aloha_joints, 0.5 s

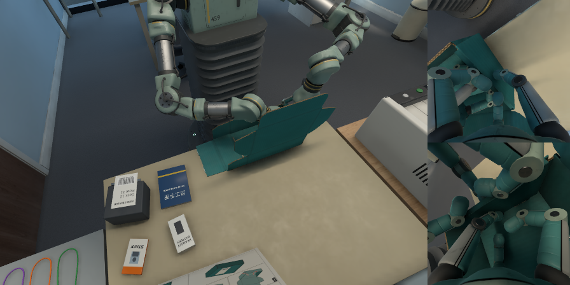R joints 49 18 -69 90 -123 61 -75, 474 106 31, 4 73 -68, 44 -63 -64, 10, tips 0 1 146, 16 9 108, -16 10 109. L joints 63 36 -74 103 105 -104 4, 475 136 56, 0 -16 -99, 4 99 -16, 13, tips 0 -4 144, 16 -11 108, -17 -11 108. Torso joints 372. Base. Camera 905 -322 704, -57 15 -81, 35 93 -7
[1.106, 0.626, -1.299, 1.799, 1.839, -1.812, 0.063, 0.09, 0.000, -0.004, 0.144, 0.016, -0.011, 0.108, -0.017, -0.011, 0.108, 0.857, 0.319, -1.208, 1.575, -2.152, 1.064, -1.310, 0.07, 0.000, 0.001, 0.146, 0.016, 0.009, 0.108, -0.016, 0.010, 0.109, 0.372, 0.000, 0.000, 0.000]

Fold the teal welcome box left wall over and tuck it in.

[1.080, 0.608, -1.303, 1.779, 1.811, -1.794, 0.049, 0.11, 0.000, -0.011, 0.141, 0.017, -0.008, 0.108, -0.016, -0.008, 0.109, 0.858, 0.312, -1.209, 1.570, -2.143, 1.064, -1.316, 0.15, 0.000, -0.018, 0.153, 0.017, 0.010, 0.109, -0.016, 0.009, 0.109, 0.371, 0.000, 0.000, 0.000]
